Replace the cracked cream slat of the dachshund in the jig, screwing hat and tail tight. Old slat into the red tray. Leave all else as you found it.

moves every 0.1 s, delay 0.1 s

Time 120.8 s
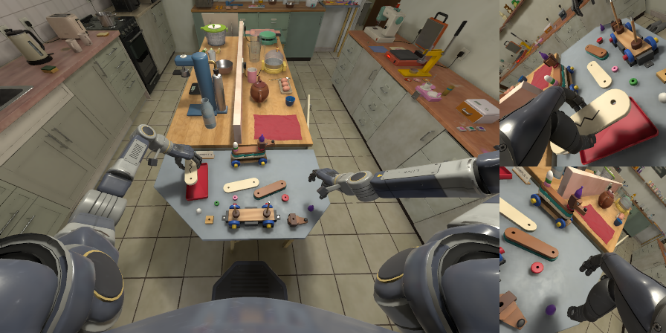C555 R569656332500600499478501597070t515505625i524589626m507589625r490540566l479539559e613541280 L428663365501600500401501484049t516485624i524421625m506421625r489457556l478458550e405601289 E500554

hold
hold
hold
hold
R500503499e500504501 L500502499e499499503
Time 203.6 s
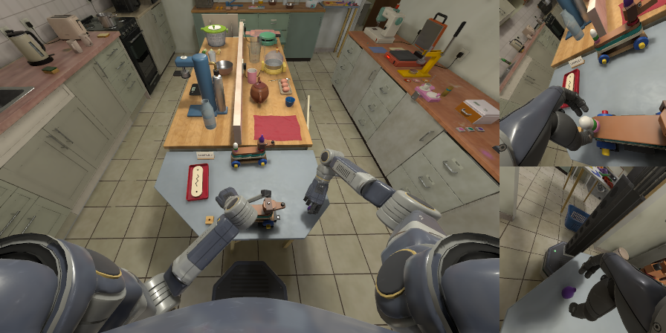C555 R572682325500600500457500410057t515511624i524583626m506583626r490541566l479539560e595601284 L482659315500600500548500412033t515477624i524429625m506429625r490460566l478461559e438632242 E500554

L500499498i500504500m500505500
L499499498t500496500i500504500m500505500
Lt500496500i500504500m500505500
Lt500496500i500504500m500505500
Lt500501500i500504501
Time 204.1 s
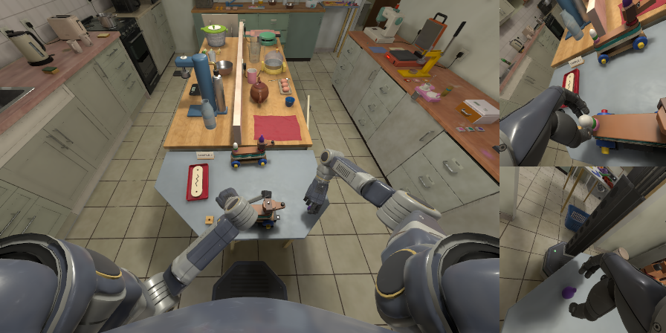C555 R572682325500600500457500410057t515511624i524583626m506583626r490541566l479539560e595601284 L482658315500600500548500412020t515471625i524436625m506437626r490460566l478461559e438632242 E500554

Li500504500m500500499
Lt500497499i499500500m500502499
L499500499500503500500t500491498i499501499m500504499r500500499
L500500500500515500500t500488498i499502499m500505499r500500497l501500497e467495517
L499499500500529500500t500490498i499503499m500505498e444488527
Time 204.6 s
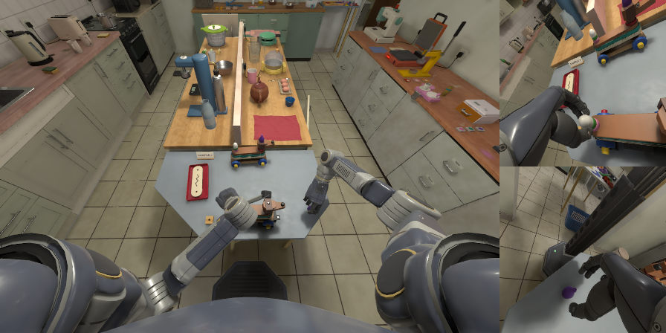C555 R572682325500600500457500410057t515511624i524583626m506583626r490541566l479539560e594601284 L482658315500600500544500410018t515471624i524438625m506438626r490460565l478461559e432631245 E500554

L498500499500537500500i499504499r500500497
L498500498500540499500t500490497m500506497r500500497l501499498
L499500498499541499500t500489497i500505498l501499498
L499500498499541500500t499489497i499506498m499507498r500500497l500500498
L500500498500541500500i499506498r500500497l500500498
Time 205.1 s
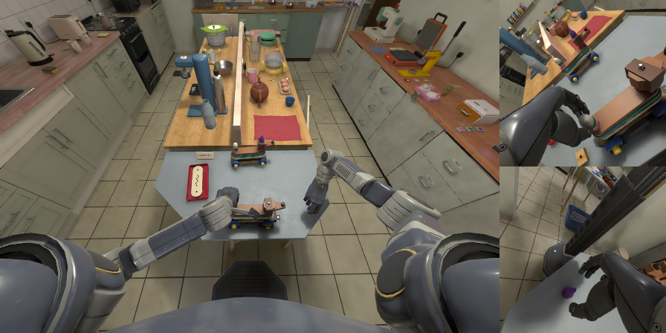C555 R572682324500600500457500410057t515511624i524583626m506583626r490541566l479539560e595601283 L482659315500600499474499403017t516470624i524437625m507438625r490460561l480460555e401616259 E500554

L500500498500541499500l500500498
L499500499500529499500m500507497r500499498l500499498
L499500500500512499500
hold
L500499499r499499499l500499499
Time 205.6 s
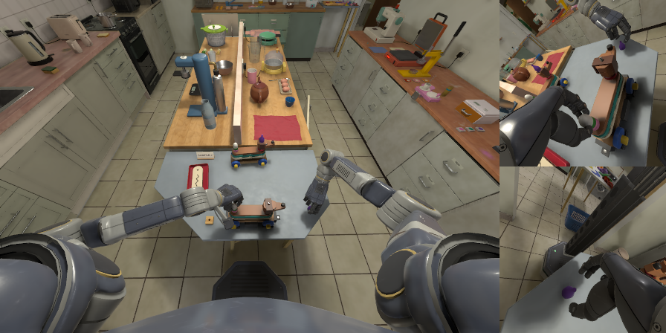C555 R572682324500600500457500410057t515511624i524583626m506583626r490541566l479539560e595601283 L482659314500600500431500427017t516470624i524437625m506438626r491459558l479459552e390602268 E500554

hold
L500500498500511500500
L500501498500527500500t499489497r500499499
L500501498500535500500
L499500499500533500500
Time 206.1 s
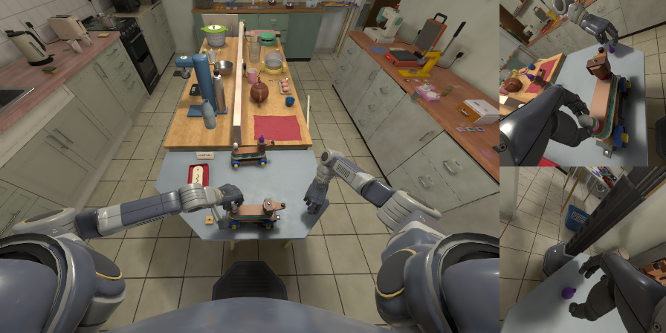C555 R572682325500600500457500410057t515511624i524583626m506583626r490541566l479539560e595601284 L482659314500600500415499448017t515470624i523438625m506438625r490458557l478459551e387586282 E500554

L499500500500528500500e510451539
L499500500500526500500e509476521
L499500499500525499500e506502506
L500499498500521499500e503517497
L500499498500511499500
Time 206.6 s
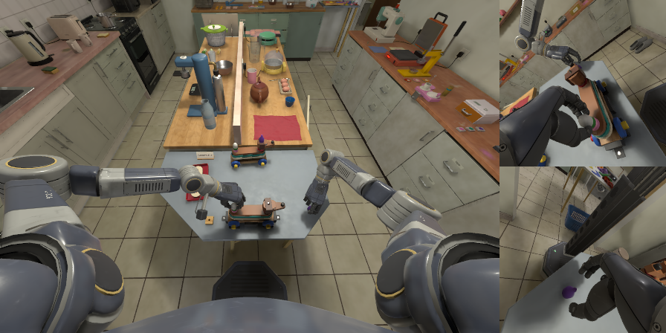C555 R572682324500600500457500410057t515511624i524583626m506583626r490541566l479539560e595601283 L482659314500600500400500496017t515470624i523438625m506438625r490458556l478459551e390575291 E500554

hold
hold
hold
hold
hold
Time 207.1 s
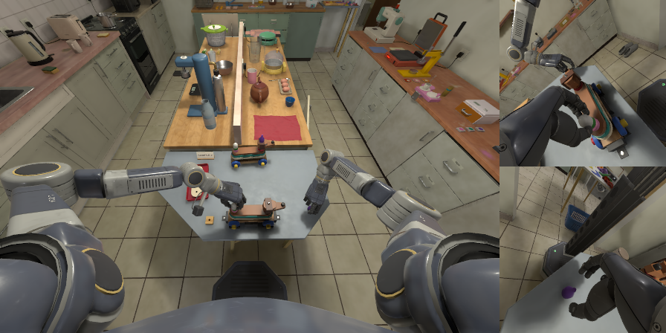C555 R572682324500600500457500410057t515511624i524583626m506583626r490541566l479539560e595601283 L482659314500600500400500502017t515470624i523438625m506438626r490458556l478459551e390577291 E500554

L500499498
L501498498
hold
hold
L500499499500519500500e507518500
L500499499500539500500
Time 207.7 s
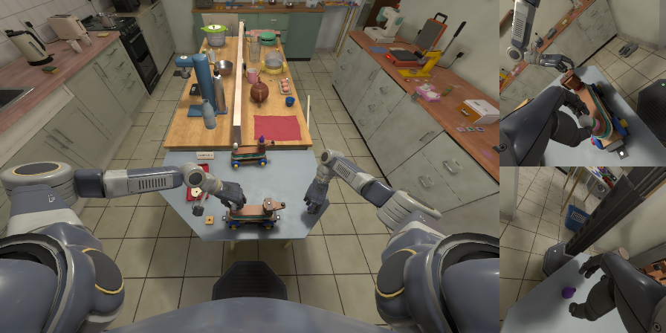C555 R572682324500600500457500410057t515511624i524583626m506583626r490541566l479539560e595601283 L482658314500600500401500513017t515470624i523438625m506438626r490458556l478459551e391579291 E500554

L500499498500548500500
L500499498500552500500e536502531
L500499498500540500500
L500499499500519500500
hold
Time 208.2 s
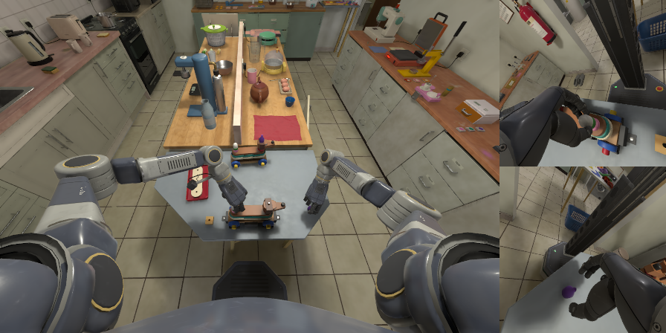C555 R572682324500600500457500410057t515511624i524583626m506583626r490541566l479539560e595601283 L482659314500600500434500575017t515470624i523438625m506438626r490458556l478459551e404583301 E500554

hold
L499499498
L499499498500512500500
L499499499500534500500e529494520
L499499499500548500500
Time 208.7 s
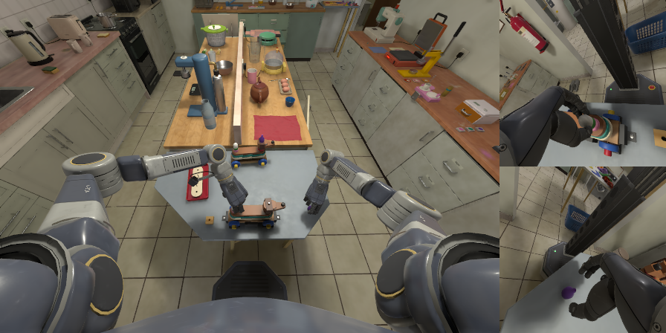C555 R572682324500600500457500410057t515511624i524583626m506583626r490541566l479539560e595601283 L482659314500600500454500589017t515470624i523438625m506438626r490458556l478459551e411582305 E500554

L500499499500553500500e547489525
L500499499500554500500
L499499499500554500500e544488516
L499499498501553500500
L499499499501553500500e533487508
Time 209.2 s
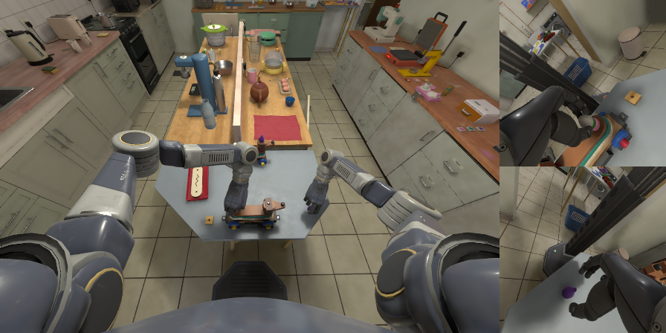C555 R572682324500600500457500410057t515511624i524583626m506583626r490541566l479539560e595601283 L482658314500600500551500586017t516470625i523438625m506439626r490458556l478459551e434576315 E500554

L499499499500541500500
L499499499500520500500t497488497i500505499m500505498r500499499
L498499499500505500500
hold
hold
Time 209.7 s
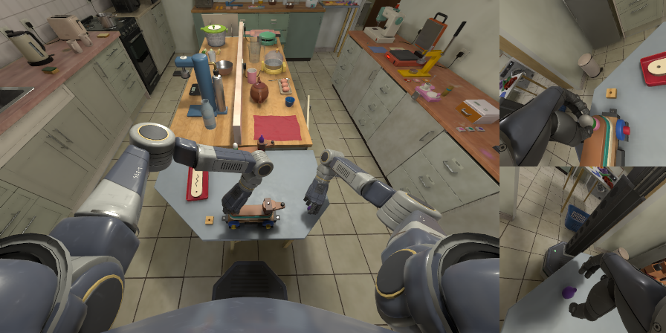C555 R572682324500600500457500410057t515511624i524583626m506583626r490541566l479539560e595601283 L482659314500600500579500561017t516470625i524438625m506439626r490457556l478459551e440574316 E500554

L499499498
R499500499t500504500i500496500m500496500 Lt498491498i499503499m500504499
R499504499t500505500i500495500m500495500 Lt499497499i500501499m500501499
R499510498i500495500m500495500 Lt500501500i500499500m500499500
R500517498t500504500i500495500m500495500 Lt500502500i500498500m500498500
R500522499t500504500i500495500m500495500 L499499499500497500500t500503500i500497500m500497500
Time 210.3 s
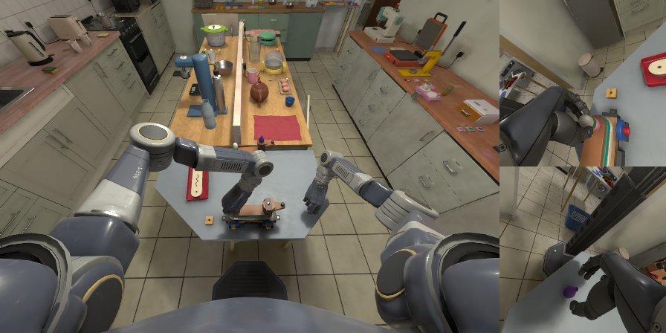C555 R572686324500600499457500410047t515515625i524578626m506578626r490541566l479539560e592602284 L482659314500600500579500561020t516472625i524437625m506438626r490457556l478459551e440574316 E500554

R500519499501500500500t500504500i500497500 L499499499500479500500t499504500i500496500m500495500e492502499
R499513499t500503499i500497499m500498499 L499500499500460500500t499506499i500494500m500493499r500502504l500500503
R499506499t500502500i500499500 L499500499500452500500t499504499r500501504l500501503
L499500499500454500500t499502500r500502507l501502506e469510491
Ri500501500m500501500 L499499499500471499500
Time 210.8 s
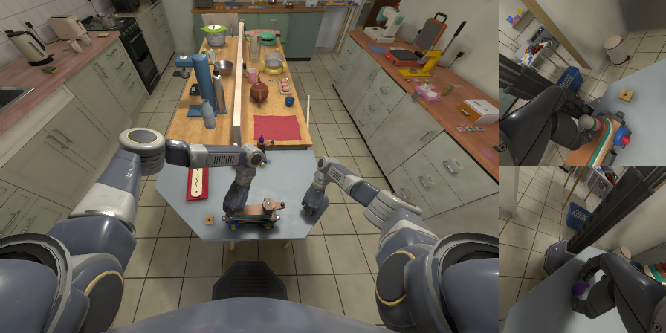C555 R572693324500600500457500410038t515520624i524573625m506573625r490541566l479539560e588604286 L482658314500600499532501595033t515478624i524430625m506430625r490458559l478459554e428578313 E500554

Lt500499500r500500504l500500503
L500499498500499500500r500500502l500500502
Lr500500502l500500502
hold
Lr500500502
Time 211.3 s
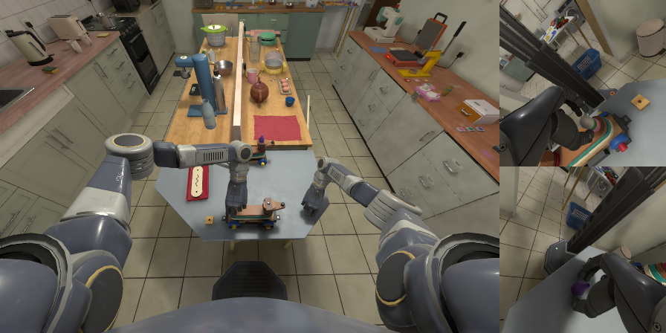C555 R572693324500600500457500410038t515520625i524574625m506574625r490541566l479539560e589604286 L482658314500600499515501599032t515477624i524430625m506430625r490459565l479461559e426578313 E500554

hold
L498500499
L498500500
R499499499
L499500499
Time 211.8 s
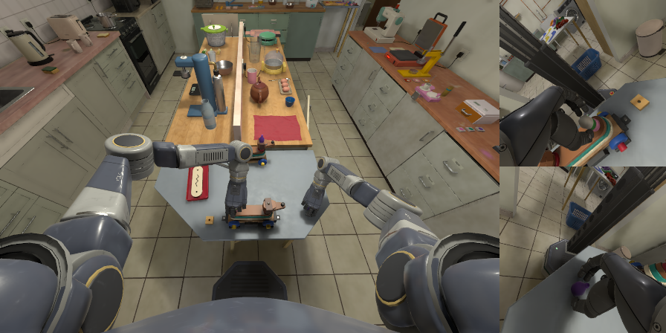C555 R572693324500600500457500410038t515520625i524574625m506574625r490541566l479539560e589604286 L482658314500600499515501599032t515477624i524430625m506430625r490459566l479460559e426578313 E500554

hold
hold
Lt500495500i500505500m500504500
L500499498501499500500
L500499498501500500500i500505500m500504500
Lt500496500i500505500m500504500
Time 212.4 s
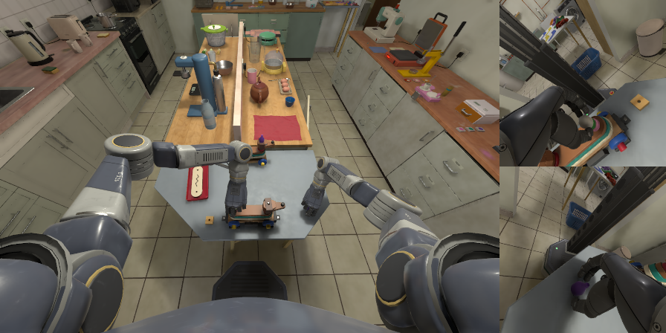C555 R572693324500600500457500410038t515520625i524574625m506574625r490541566l479539560e589604286 L482658314500600500515500599024t515473624i524435625m506433625r490459566l479460559e426578313 E500554

Lt500501500i500505500m500504500
L499500499i500505500m500504500
Li499505500m500504500
Li499500500m500504500
Lt500496499i499502499m500501500
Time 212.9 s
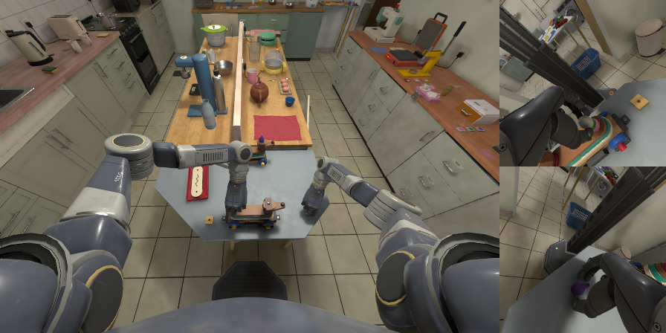C555 R572693324500600500457500410038t515520625i524574625m506574625r490541566l479539560e589604286 L482658314500600500516500599020t515474624i524440626m506439625r490459566l479460559e426578313 E500554

L500500500500503500500t501487497i499506498m500503498r500500497l500500498
L500500500500521500500t501486497i499507498m500504498
L499500499500540500500t501485496i499509497m500507497l501500497e529491509
L499499499500548500500t500484495i498510496m500508496r500500497
R500499498 L499499499500546500500t499481494i498512496m500508496l501499498e527489506
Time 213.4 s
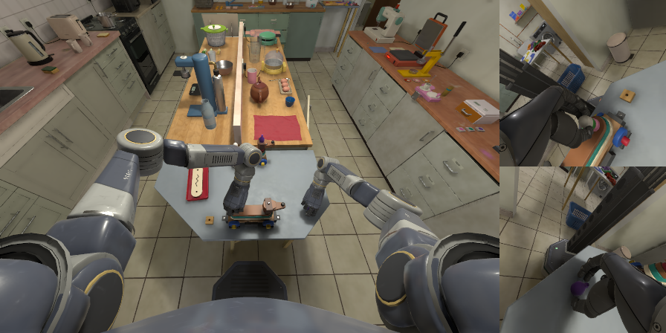C555 R572693324500600500457500410038t515520625i524574625m506574625r490541566l479539560e589604286 L482658314500600500561500579016t517471624i524440625m506440624r490459563l479460556e436575315 E500554

L499499499500529500500t499478493i498513496m500509496r500500497l500500498
Lt498475491i498514495m500510496r500500497l500500498
Lt498474490i497515494l500500498
Lm499510495r499500497l500499498
Lt498480493i498511496m499507496r500500498l500500499
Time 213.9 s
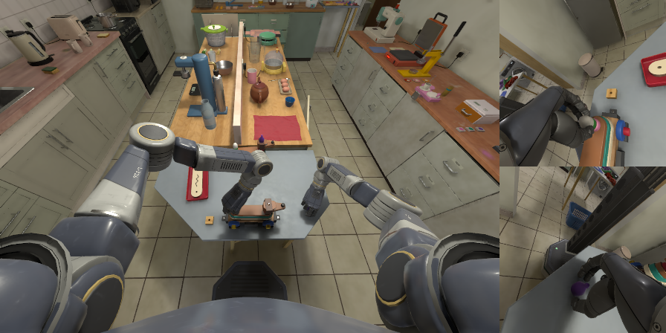C555 R572694324500600500457500410038t515520625i524574625m506574625r490541566l479539560e589604286 L482659314500600500579500562016t518471624i523440625m506440624r490460559l479460553e440574316 E500554

Lt499493498i500504499m500503499r500500501
Lt500501500i501499500m501499500l500500501
Lt500502500i500498500m501498500l500500501
L499500499501498500500t500503500i500497500m500496500
L499500499501484500500t499503500i500496500m500495500
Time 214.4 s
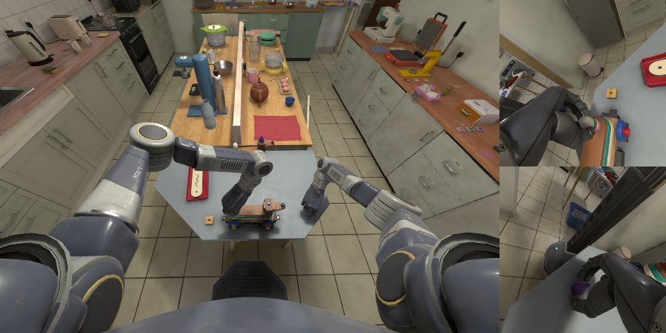C555 R572694324500600500457500410038t515520625i524574625m506574625r490541566l479539560e589604286 L482659314500600500578500563021t519474624i524438626m506438624r490460560l478460554e440574316 E500554

L499500498500468499500t498506500i500491500m500492501r500500502l501501502e483507497
L499499499500461499500t497505500m500493501r500500504l501501504
L499499500500462500500t498502500i500495500r500500504
L499499499500477500500t498499500r500500503l500500503
L499499499500492500500t499498500r500500502l500500502
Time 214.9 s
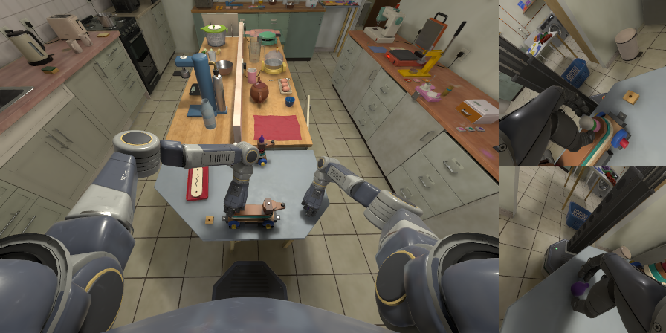C555 R572693324500600500457500410038t515520625i524574625m506574625r490541566l479539560e589604285 L482658314500600500530500595034t516479624i524429626m506430625r490460564l479461558e429578313 E500554

Lr500500502
L500500499l500500501
hold
hold
L499500500t500495500i500506500m500505500
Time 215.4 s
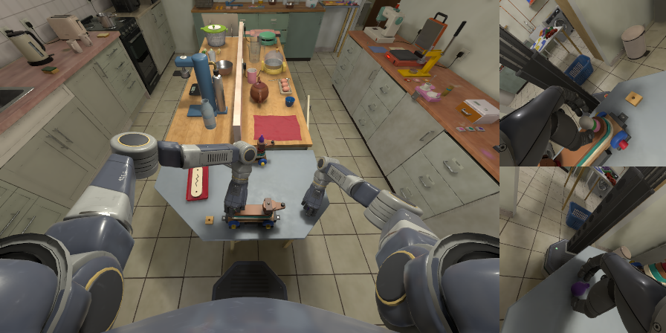C555 R572693324500600500457500410038t515520625i524574625m506574625r490541566l479539560e589604286 L482658314500600500529500596033t515477624i524429626m506430625r490460566l479461559e429578314 E500554

L500500500500500499500
L500500500i500506500m500505500e502497501
Lt500496500i500506500m500505500
Lt500496500i500506500m500505500
Lt500496500i500506500m500505500
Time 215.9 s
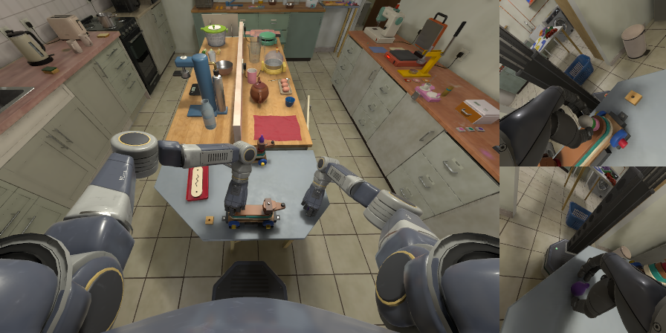C555 R572693324500600500457500410038t515520625i524574625m506574625r490541566l479539560e589604286 L482659315500600500529500596020t515472625i524438626m506437626r490460566l479461559e429577314 E500554

Lt500496499i499503499m500502499
Lt501485496i498508497m500506497r500500498l500500498
Lt502475491i498512495m499511495r500500497
L499499499500503500500t503472489i498514494m499513494l501500497
L499499499500518500500t503472489i497515494m499513494r500500497
L499499498500533500500m500513494r500500497l501499498
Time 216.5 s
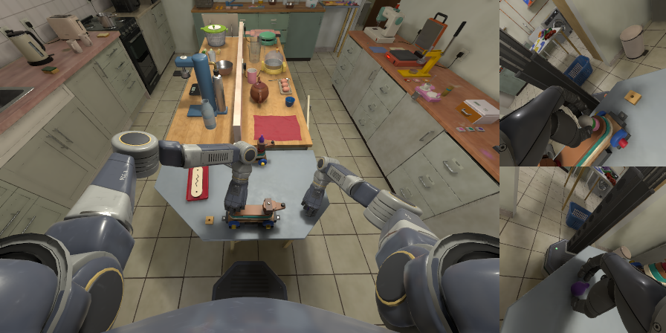C555 R572693324500600500457500410038t515520625i524574625m506574625r490541566l479539560e589604285 L482659315501600500540500592015t517470624i524439625m505439625r491460563l479461556e432577314 E500554

L499499498501539500500t501473489l500500498e526489507
L499499499501538500500i498516494m500511495r499500497l500500498
L498499500500524501500t496473489l500500498
L498499499t494473489r500499497l500499498
hold
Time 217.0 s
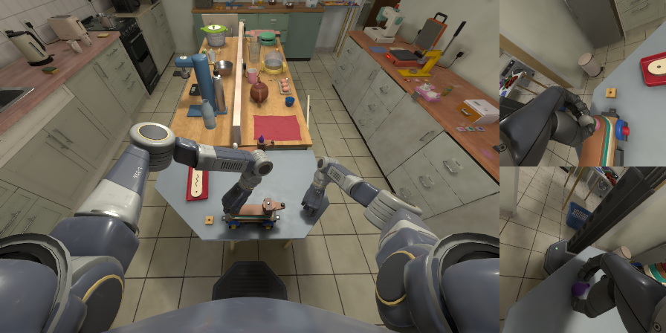C555 R572693324500600500457500410038t515520625i524574625m506574625r490541566l479539560e588604286 L482659315500600500579500561014t521469624i524439625m505441625r490460559l479460553e440574316 E500554

hold
Rt500505500i500496501m500496501 Lt496486496i498508498m501505498
Lt501500500i500499500m500501500r500501501l500500501
Rt500505500i500495500m500496500 Lt500501500i500498500m500499500
Rt500505500i500493500m500494500 L498498499t500502500i500498500m500497500
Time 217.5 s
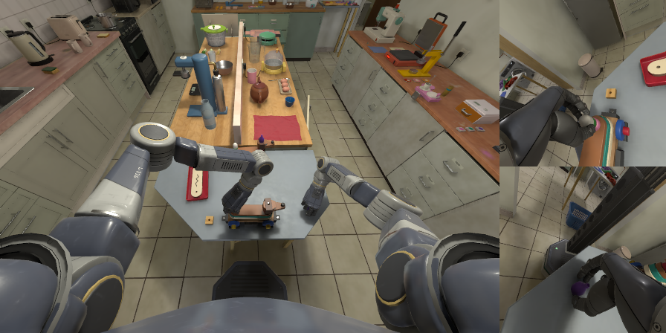C555 R572693324500600500457500410030t515525625i524570626m506570626r490541566l479539560e588604286 L482659315500600500579500561018t522472624i524438626m505440625r491460558l478460553e440574316 E500554

Rt500504500i500493500 L499494500t499503500i500497500m500496500
Rt500505500i500494500m500495500 L499489499t498507500i500492500m500490500r500500502l500501501
Rt500502500i500497500m500494500 L499482498500499499500t496512500i500487500m500484500l501502503
Rt500500499i500498499 L498476499500496499500t495509500m501488500r499499504e492486502
Rt500504499i499496499m500499499 L493477500500491500500t496505500r500500504l501501503
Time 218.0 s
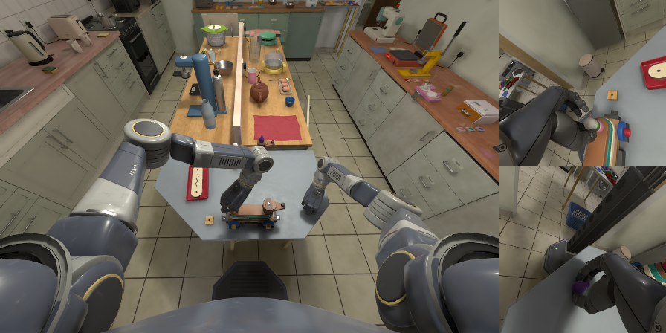C555 R572693324500600500457500410021t515527625i524564626m506563626r490541566l479539560e589604286 L482651315501600500577500563043t518482624i524425626m505424625r490460561l479461556e437569317 E500554

R500498499t501510497i499494498m500498498r500500499l500500499 L487480501500485500500t497501500r500500504l500500502
R499494499t501514497i499494498m500497498r500500497l501500497 L482483502500482500500r500500502
R499487499500499500500 L478487502500482500500r500500502l500500501
R499477498500494500500i499493498r500500497l501500497 L475490502500483500500l500500501e471494493
R499468498500488500500m500496498r500500497l501500497 L474490502500483500500e470494491
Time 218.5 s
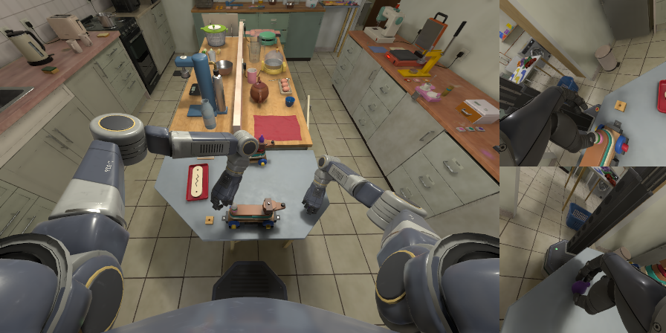C555 R572688324500600500461500408019t515529624i524563626m506564625r490540563l479539557e592603284 L472643316500600500554500584045t515483624i524423626m506423625r490460565l479462558e423565314 E500554

R498462498500485500500m500495498e513484503 L472491503500482500500l500499501e469495489
R496459498500484499500t502512497r500500497l500500498e512482505 L471493503500482500500e470496487
R492460497500483500500t502514496i498492498m500494498l500500498e509483506 L470494504500482500500e471497486
R489463497500482500500t502515496i498491498r500501497e507480510 L470494504500482500500e472497485
R485466497499482500500l500501498e505474516 L469495504500483500500e474497482
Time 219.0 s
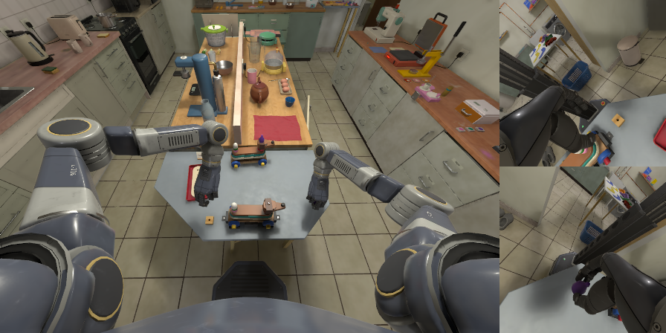C555 R569667324500600501491501400019t515529624i524563626m506563625r490540559l479539553e599593286 L456639319500600500523500597045t515483624i524423626m506423625r490460566l479461559e406563307 E500554

R482469496499483500500r500501498e502469520 L469495504500483500500e475498482
R479472495500483500500r500501498e498467521 L469495504500482500500e476498482
R475474494500483500500e492468523 L470496503500482500500e478498482
R471478493500483500500r500501499l500501499e486473524 L470496503500483500500e480498482
R468481492499483500500e482480522 L470496503500483500500e482498482
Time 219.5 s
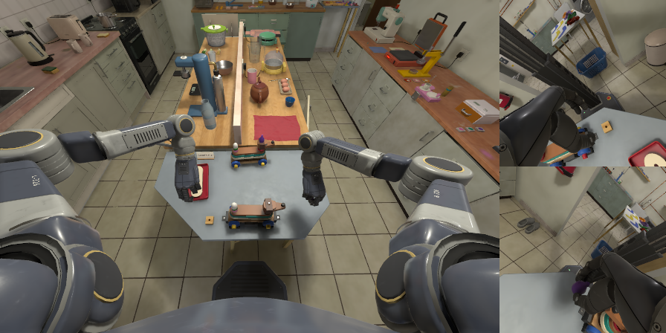C555 R557652321500600501524501403019t515529624i524563626m506563625r490542557l479540551e597576297 L440637322501600500489500599045t515483624i524423626m506423625r490460566l479461559e392562296 E500554

R464484492499483500500e476481524 L471497504500482500500e485499482
R461486492500483500500r499501499l500501500e471484524 L472498504500482500500
R459488491500483500500e468492521 L473499503500483500500
R459490491500482500500e465496519 L476500502500483501500
R460492491500482501500e462489519 L483503501500486501500
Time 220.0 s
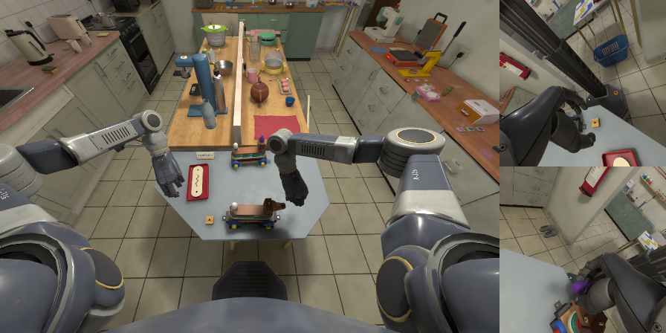C555 R536645317501600500555500416019t515529624i524563626m506563625r490543556l478542551e582570309 L425636324500600500457500590045t515483624i524423626m506423625r490460566l479461559e384561286 E500554

R461494491500483501500e460488517 L490505501500490500500
R465496492500484500500e461494513 L496503500
R470500493500485500500e464500509
R480504495500488501500
R491506497500492501500
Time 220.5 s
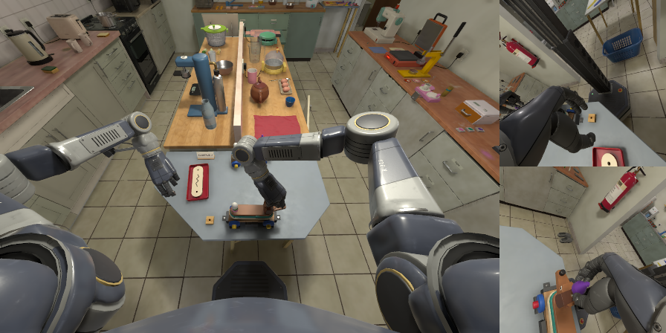C555 R518644314500600500577500436019t515529624i524563626m506563625r490543556l478542551e564567315 L422638325501600500449501586045t515483624i524423626m506423625r490460566l479461559e383562284 E500554

R498504498500496501500
hold
R501500499500500500500
hold
hold
